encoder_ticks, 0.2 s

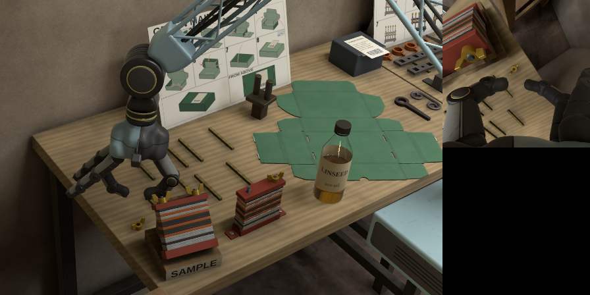R joints -28 41 23 97 -10 44 1, 540 515 84, -9 10 -99, 62 79 2, 29, tips 0 -27 158, 30 125 157, 0 25 160, -30 124 157. Torso joints 511. Base. Camera -395 1070 1030, 62 -51 -60, -58 -81 8
1730,2520,2306,3148,1929,2550,2058,29,0,-27,158,30,125,157,0,25,160,-30,124,157,511,0,0,2048

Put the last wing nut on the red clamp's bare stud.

1733,2550,2307,3149,1919,2524,2037,29,0,-27,158,30,125,157,0,25,161,-30,124,157,511,0,0,2048
